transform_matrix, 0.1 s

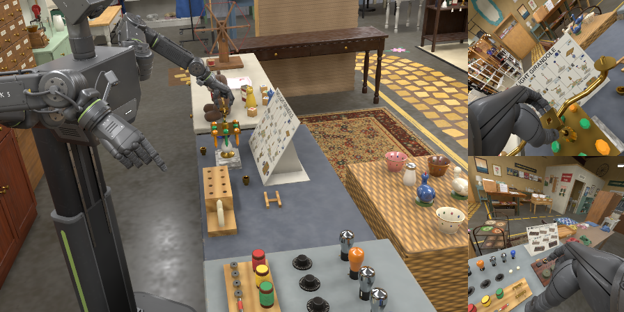R 500 -359 568, 21 44 -87, 90 -44 0, 53, tips 12 -5 104, 12 84 105, 5 37 62, -8 34 55, -18 33 50. L 165 621 272, 1 -1 -100, -87 -49 -1, 30, tips 12 -17 105, 20 -60 105, 5 -60 105, -8 -36 46, -19 -35 42. Base. Camera 986 -981 961, -39 80 -46, 91 41 -7
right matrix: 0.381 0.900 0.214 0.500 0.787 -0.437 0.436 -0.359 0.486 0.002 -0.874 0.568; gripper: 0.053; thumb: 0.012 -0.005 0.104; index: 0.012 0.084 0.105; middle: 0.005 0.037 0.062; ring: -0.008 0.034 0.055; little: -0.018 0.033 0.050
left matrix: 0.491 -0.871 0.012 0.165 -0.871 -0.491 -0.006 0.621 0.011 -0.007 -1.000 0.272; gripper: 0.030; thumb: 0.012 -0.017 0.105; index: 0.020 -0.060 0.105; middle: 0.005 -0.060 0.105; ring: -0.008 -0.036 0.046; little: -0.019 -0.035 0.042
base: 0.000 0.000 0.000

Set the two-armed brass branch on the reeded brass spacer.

right matrix: 0.381 0.899 0.214 0.500 0.786 -0.437 0.437 -0.358 0.486 0.001 -0.874 0.568; index: 0.012 0.083 0.105; middle: 0.005 0.037 0.061; little: -0.018 0.033 0.049
left matrix: 0.492 -0.871 0.005 0.156 -0.871 -0.492 -0.003 0.625 0.006 -0.003 -1.000 0.245; gripper: 0.015; thumb: 0.015 -0.049 0.094; index: 0.018 -0.044 0.101; middle: 0.005 -0.045 0.099; ring: -0.008 -0.035 0.047; little: -0.018 -0.035 0.042
